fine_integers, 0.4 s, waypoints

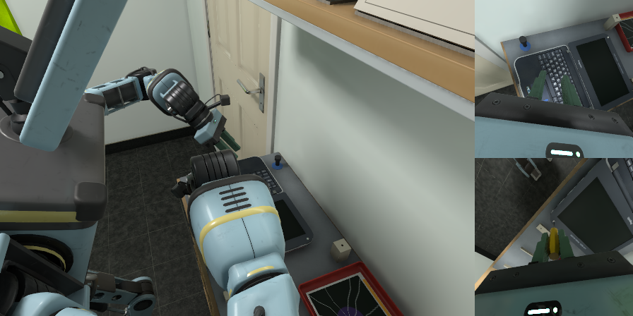R 362 -149 137, 0 1 -100, 54 84 0, 19. L 486 127 146, 54 -33 -77, -52 -86 0, 31. Base. Camera 290 -484 663, 24 72 -65, 94 -35 -3
36220,-14878,13721,-8810,-30087,-78,1884,48638,12711,14612,26934,-7495,9684,3100,0,0,0

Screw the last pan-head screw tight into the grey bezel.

36315,-14851,13618,-20847,-23390,-148,0,48664,12701,14624,26935,-7493,9681,3100,7,13,-1
